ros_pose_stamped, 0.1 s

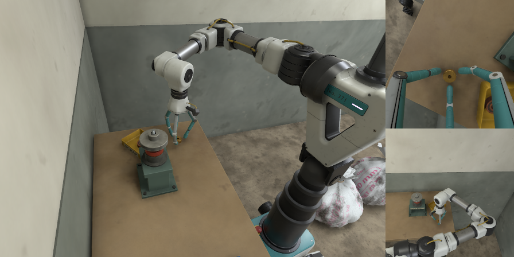R 397 -366 20, 0 0 -100, 100 -7 0, 45, tips 0 -29 199, 25 15 199, -24 14 199. Camera 665 283 648, -35 -69 -63, -91 41 6
pose: {position: {x: 0.3972, y: -0.3660, z: 0.0201}, orientation: {x: 0.732, y: 0.681, z: -0.001, w: 0.001}}
gripper: {position: 0.0446}
thumb: {thumb_x: 0.0000, thumb_y: -0.0288, thumb_z: 0.1990}
index: {index_x: 0.0248, index_y: 0.0146, index_z: 0.1992}
middle: {middle_x: -0.0245, middle_y: 0.0144, middle_z: 0.1991}

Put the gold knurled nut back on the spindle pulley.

pose: {position: {x: 0.3974, y: -0.3660, z: 0.0118}, orientation: {x: 0.733, y: 0.681, z: -0.001, w: 0.001}}
gripper: {position: 0.0333}
thumb: {thumb_x: 0.0000, thumb_y: -0.0244, thumb_z: 0.1990}
index: {index_x: 0.0203, index_y: 0.0121, index_z: 0.1992}
middle: {middle_x: -0.0205, middle_y: 0.0119, middle_z: 0.1991}
